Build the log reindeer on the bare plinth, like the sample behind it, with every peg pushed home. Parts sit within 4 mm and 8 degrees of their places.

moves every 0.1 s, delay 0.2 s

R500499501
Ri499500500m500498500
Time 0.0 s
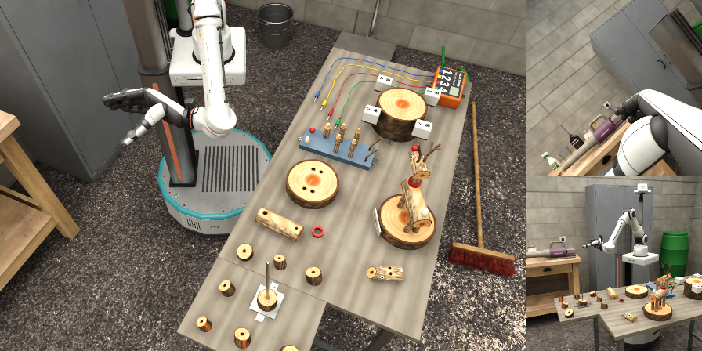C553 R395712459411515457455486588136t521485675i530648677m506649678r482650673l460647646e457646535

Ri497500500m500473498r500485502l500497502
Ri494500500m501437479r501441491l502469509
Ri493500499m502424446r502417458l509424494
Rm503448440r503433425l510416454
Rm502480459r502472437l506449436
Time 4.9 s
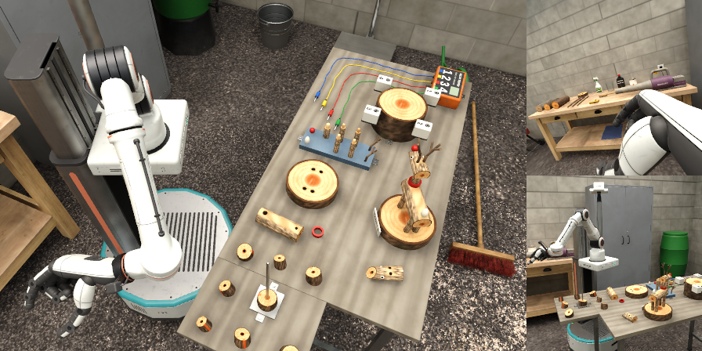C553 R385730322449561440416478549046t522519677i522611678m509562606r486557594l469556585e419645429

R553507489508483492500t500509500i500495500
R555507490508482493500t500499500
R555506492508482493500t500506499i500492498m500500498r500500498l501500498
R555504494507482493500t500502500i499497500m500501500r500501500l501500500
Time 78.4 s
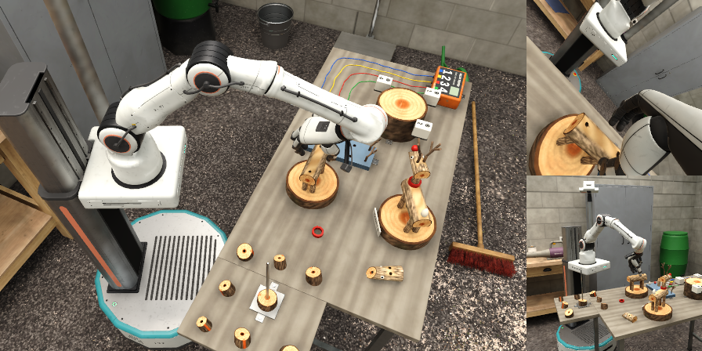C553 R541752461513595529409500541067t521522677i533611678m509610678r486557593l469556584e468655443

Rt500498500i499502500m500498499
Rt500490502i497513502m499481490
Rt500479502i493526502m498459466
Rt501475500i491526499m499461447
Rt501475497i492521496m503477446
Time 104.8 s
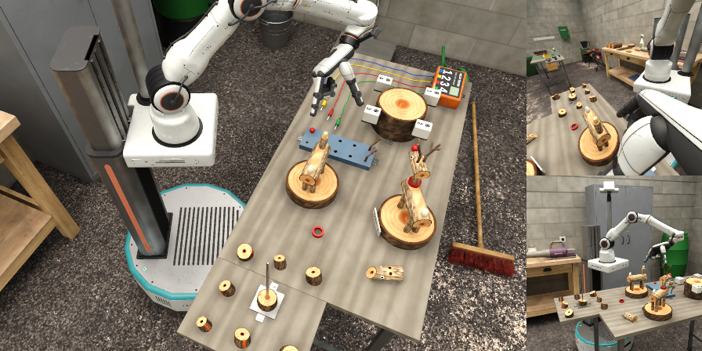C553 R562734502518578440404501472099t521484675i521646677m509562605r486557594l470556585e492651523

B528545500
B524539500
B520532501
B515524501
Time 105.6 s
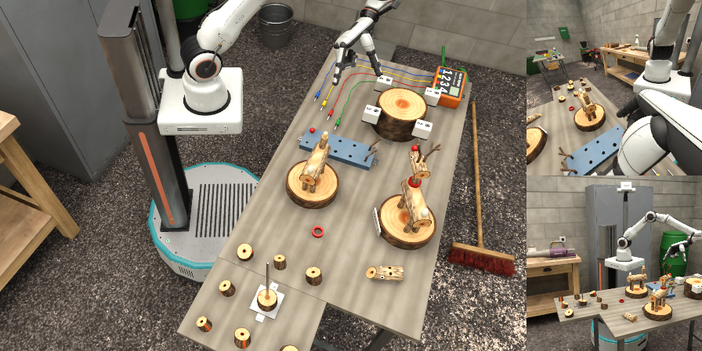C553 R580734533518578440404501472099t521484675i521646677m509562605r486557594l470556585e509651550

hold
hold
hold
hold
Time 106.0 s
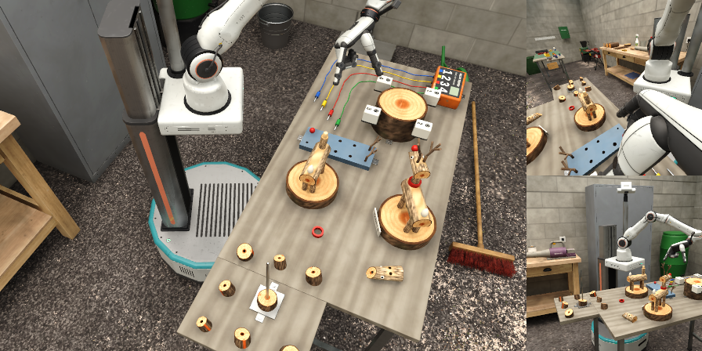C553 R580734533518578440404501472099t521484675i521646677m509562605r486557594l470556585e509651550

hold
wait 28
R495496486501503500500t500510501i500494501
R491493470501505500500t500516501i500488501
R487490456502507500500t500515501i500490500
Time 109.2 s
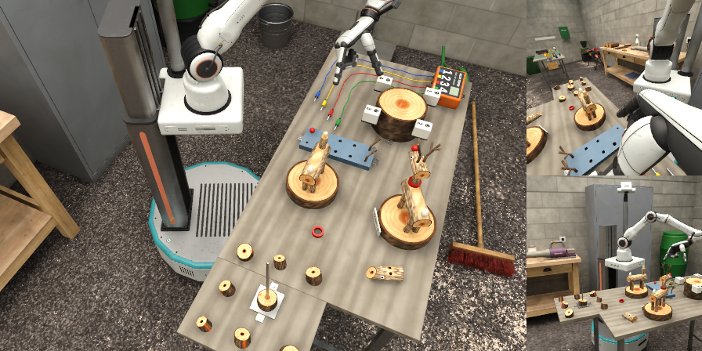C553 R580734532518578440404501472098t521485675i521646677m509562605r486557594l470556585e508650549

R484489449502509501500t500512500i500493499
R484488447502511501500t500513500i500492499
R484489446502511501500t500513500i500489500
R484490446502510500500t500512500i500488500
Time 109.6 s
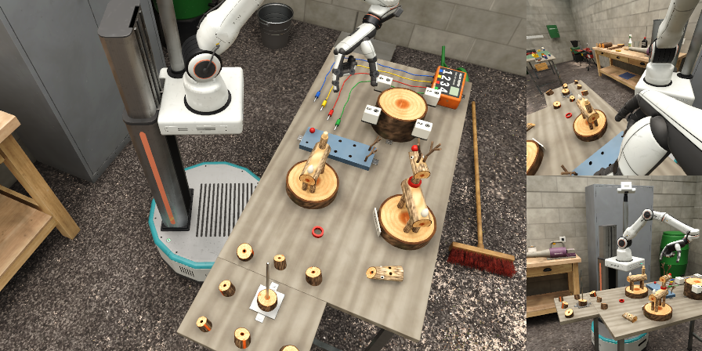C553 R574730513511580440401501484071t521504677i521631678m509562605r486557594l470556585e505644539

R483491445502510500500t500510498i500488500
R483493445502511500500t500509494i500488494
R483495444502511500500t500509486i500488486
R484496444501510500500t501508485i502489480
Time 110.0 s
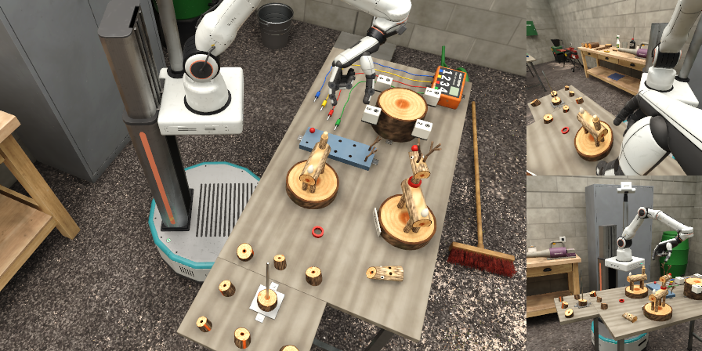C553 R567726490502582443400502499047t521520675i521615678m509562605r486557594l470556585e501641528

R483497445501510500500t500503492i500497491
R483499446502510500500t501504491i501498493
R483499445502510500500t501503496
R483499444501510500500t501502497i501498497
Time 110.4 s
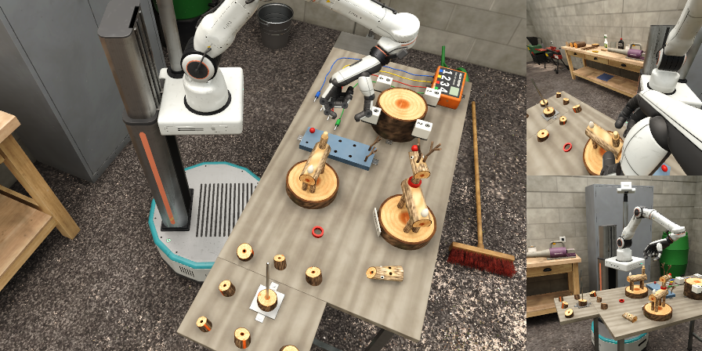C553 R559725466493584446401502515032t522529661i522603660m509562605r486557594l470556585e501641517

R483499445501510500500t502501498
R483499446501510500500t501500498
R484501447501509499500t500500499
R485505451501509499500t499500500
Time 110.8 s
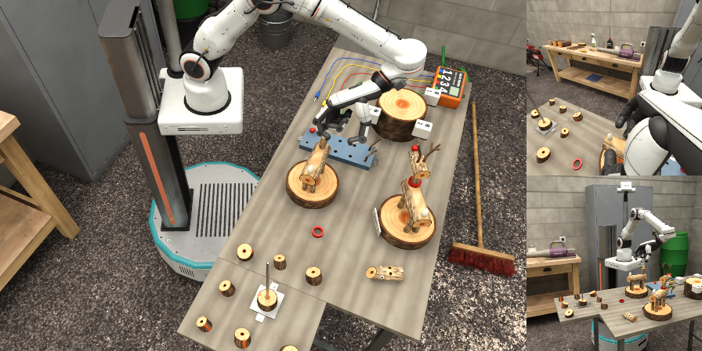C553 R551725442485586451405501530028t524532655i524601656m509562605r486557594l470556585e502646504

R486510456501510499500
R489519464501510499500
R491526471501509499500
R494534480501509499500
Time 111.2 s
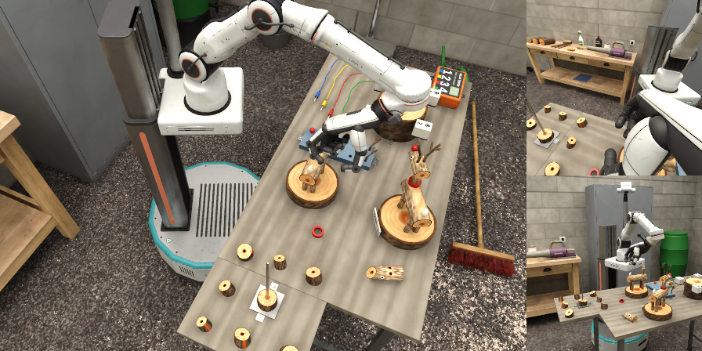C553 R545728424480587456410501543028t523532655i524601656m509562605r486557594l470556585e504652494

R495541486501509499500
R498548493501509499500
R499552498501509498500
R500556501501509498500
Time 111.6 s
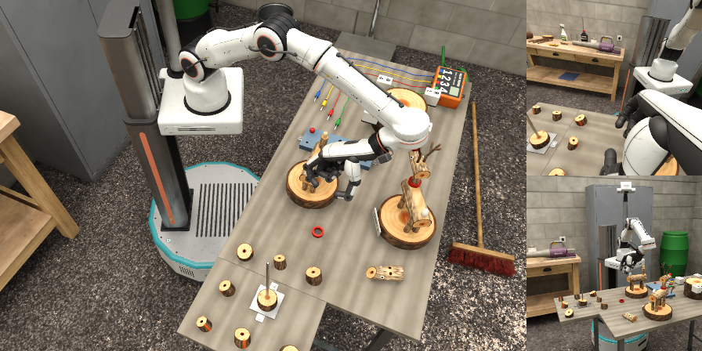C553 R542745414473589463418500557028t523532655i524601656m509562605r486557594l470556585e509667481

R500556501501509497500
R500555501502509497500
R500551501502509497500
R501543501501506498500
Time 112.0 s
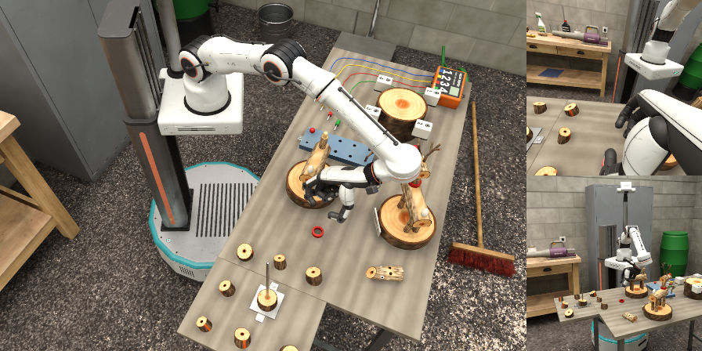C553 R542770413470590469428500569028t523532655i524601656m509562605r486557594l470556585e513683474

R501535501501504498500
R501527502
R500519502
R500510502
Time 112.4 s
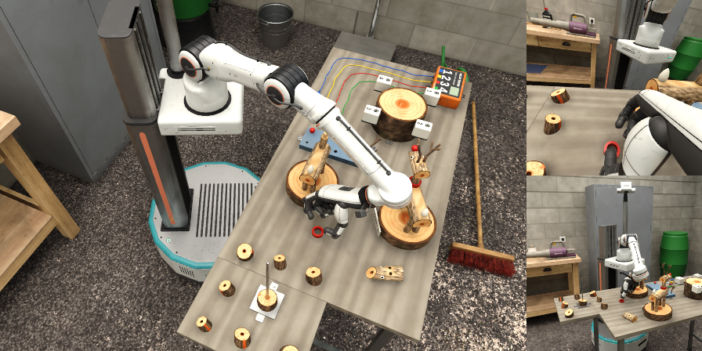C553 R542788413468591474435499576028t523532655i524601656m509562605r486557594l470556585e514696471

hold
hold
hold
hold
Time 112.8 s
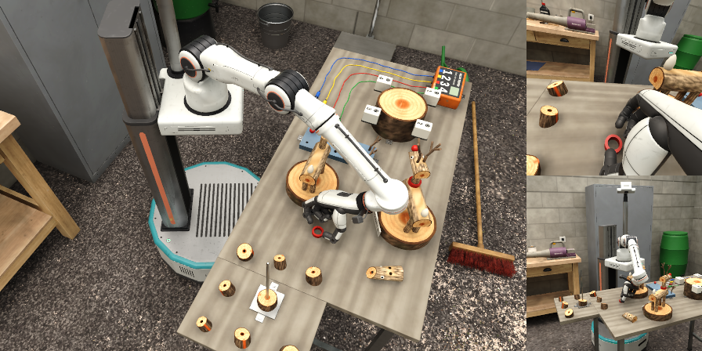C553 R542792414469591474434500576028t523532655i524601656m509562605r486557594l470556585e515697471

hold
hold
R500498502
hold
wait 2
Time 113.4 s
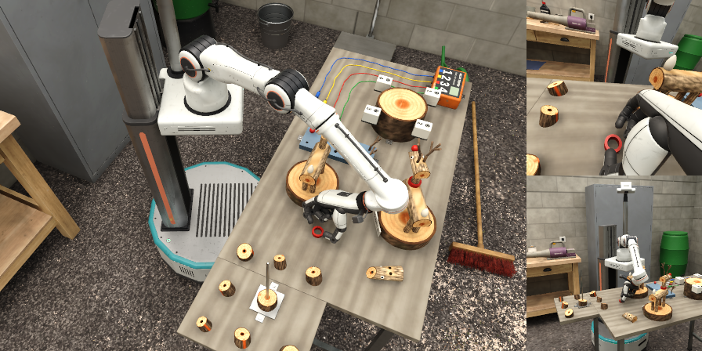C553 R542792414469591474434500575028t523532655i524601656m509562605r486557594l470556585e515697471

hold
R499501501
R499504500
R499505500
R499504500
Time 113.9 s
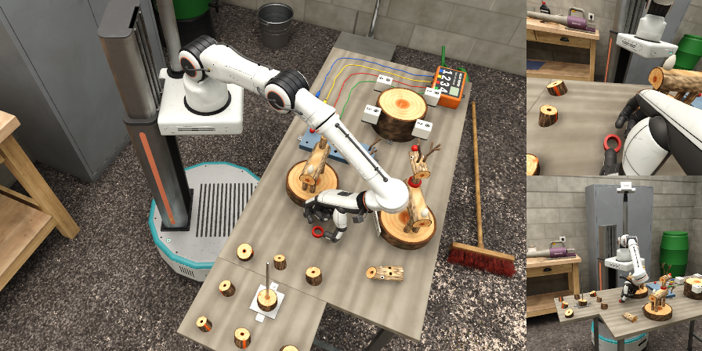C553 R542793414469591474434500575028t523532655i524601656m509562605r486557594l470556585e515698471

R499504501
R499504501
R499504501
R499504501499501499500
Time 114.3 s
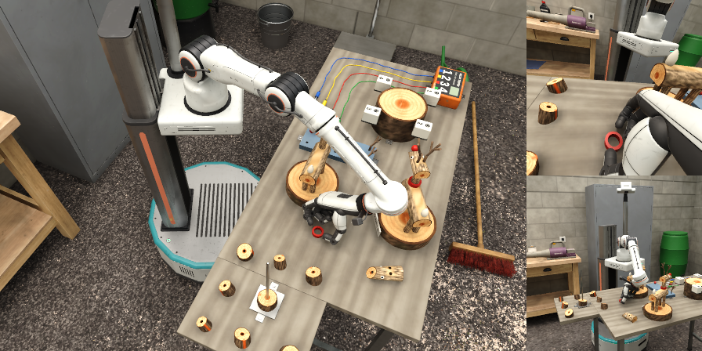C553 R542795414469591474434500575028t523532655i524601656m509562605r486557594l470556585e515699471

R499504501
R499504500500500500500
R499499501500500500500
hold
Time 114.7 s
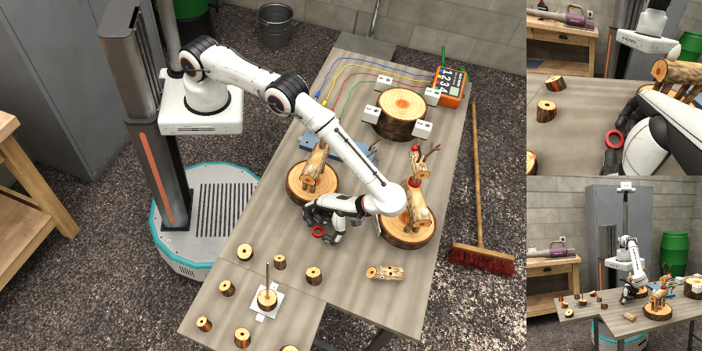C553 R542797413469591473435501576028t523532654i524601656m509562605r486557594l470556585e515700470

hold
hold
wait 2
R500499500501499500500t500505500i499498500
R500500500t501507500i500495500
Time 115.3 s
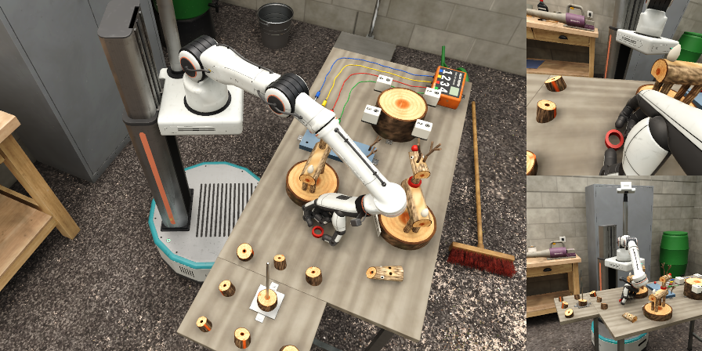C553 R542797414469591473435501576028t523532655i524601656m509562605r486557594l470556585e515700470

hold
Rt500504500i500495500
Ri501495500
hold
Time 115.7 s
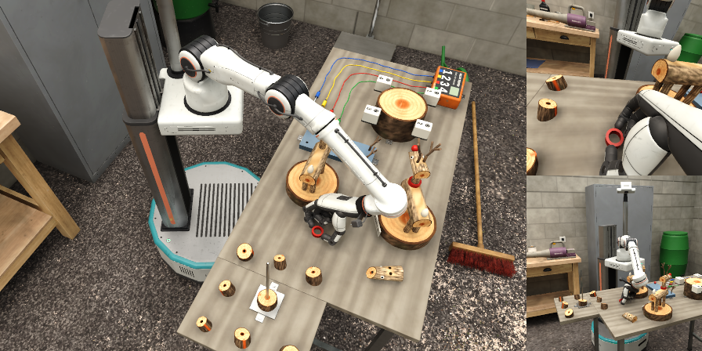C553 R543797413469592474434500576019t524539654i524596656m509562605r486557594l470556585e515701470

Rt499499499i500499499
Rt500501499i500498499m500500496r500500497l500500497
Rt500503499i500497499m500499495r500500496l501500496
Rt500501500i500499500m500500495r500500496
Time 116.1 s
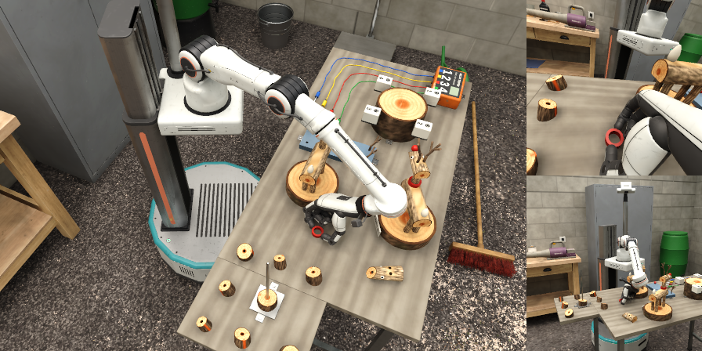C553 R543797413469592474434500576018t524538654i524594656m509562604r486557593l470556584e515701470

Rt500502500i500498500m500500495r500500496l501501496
Rm500500496r500500496
Rm500500496r500501497l500501497
Rt500503499i500497499m500501497r499501497l500501498
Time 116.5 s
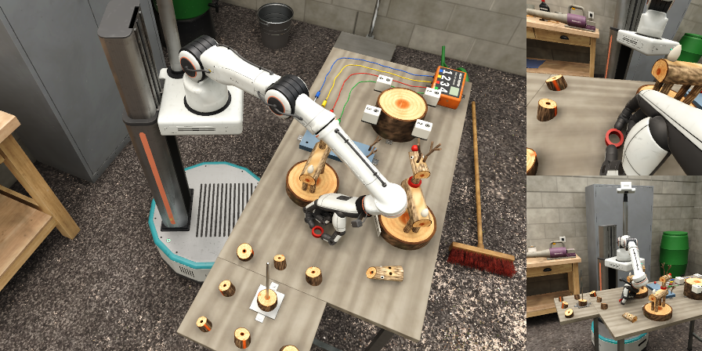C553 R543797413469592474434500576018t524539654i524593656m509562597r486557587l470557579e515701470

Rt501504499i501496499m500501497l500501498
Rt500503499i500498499r499502498
R498497501t500502500
R498488501m500500501r500501500
R499476501500499500500
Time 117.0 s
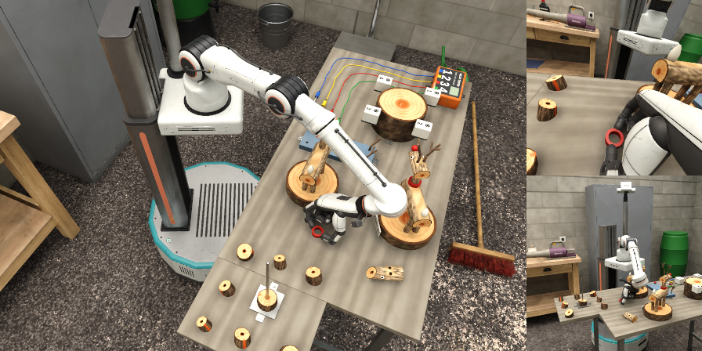C553 R542797413469592474434500576018t524539654i524593656m509563593r486559584l469558576e515701470

R500465501500495500500i500497499
R499458501500490500500
R498450502500486500500t501504499m500500499r500501499
R497442502500483500500i501496499m500500498r500501498l500500499
